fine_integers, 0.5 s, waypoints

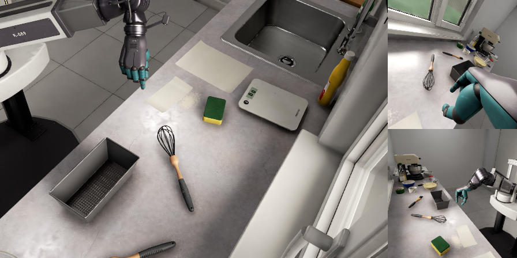R 620 144 170, 17 7 -98, 42 -91 1, 15, tips 15 23 122, 15 70 123, 6 36 86, -9 31 78, -18 32 70. Camera 1107 -541 1000, -25 58 -78, 85 52 11
61988,14370,16973,-30286,-6681,-2767,1517,1510,2283,12179,1540,6994,12305,623,3606,8643,-853,3101,7793,-1837,3216,7028

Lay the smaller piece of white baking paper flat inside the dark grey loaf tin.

62194,20069,7810,-30949,-2548,-3348,1591,1515,2273,12200,1540,7193,12305,677,3635,8668,-853,3200,7820,-1742,3219,7060
